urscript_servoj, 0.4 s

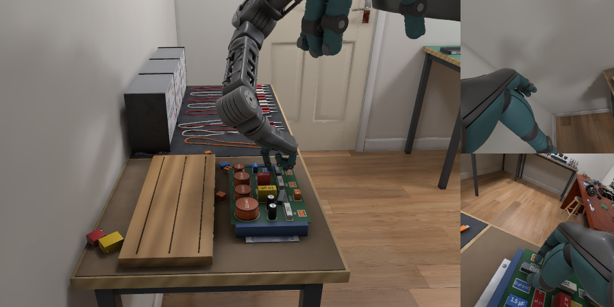R joints 30 48 -74 104 79 -89 -98, 231 -212 45, -11 -21 -97, -90 43 1, 12, tips 15 27 124, 15 66 125, 7 44 74, -10 41 66. L joints 49 60 -30 135 59 -100 53, 449 243 459, 0 0 -100, -100 0 0, 96, tips 15 12 123, 21 -106 124, 4 -106 125, -13 -107 122. Torso joints 482. Base. Camera 702 497 514, -38 -81 -45, -90 43 -1
servoj([0.5179, 0.8321, -1.2995, 1.8102, 1.3838, -1.5503, -1.7123]) # right
rq_move(222) # right
set_thumb([0.015, 0.027, 0.124]) # right
set_index([0.015, 0.066, 0.125]) # right
set_middle([0.007, 0.044, 0.074]) # right
set_ring([-0.010, 0.041, 0.066]) # right
servoj([0.8534, 1.0462, -0.5156, 2.3614, 1.0211, -1.7527, 0.9310]) # left
rq_move(0) # left
set_thumb([0.015, 0.012, 0.123]) # left
set_index([0.021, -0.106, 0.124]) # left
set_middle([0.004, -0.106, 0.125]) # left
set_ring([-0.013, -0.107, 0.122]) # left
set_torso([0.482])
set_base([0.000, 0.000, 0.0000])

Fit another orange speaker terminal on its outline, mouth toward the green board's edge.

servoj([0.5053, 0.9264, -1.2182, 1.8903, 1.4712, -1.5061, -1.5957]) # right
rq_move(211) # right
set_thumb([0.015, 0.024, 0.124]) # right
set_index([0.015, 0.069, 0.126]) # right
set_ring([-0.010, 0.041, 0.067]) # right
set_base([0.000, 0.000, 0.0002])
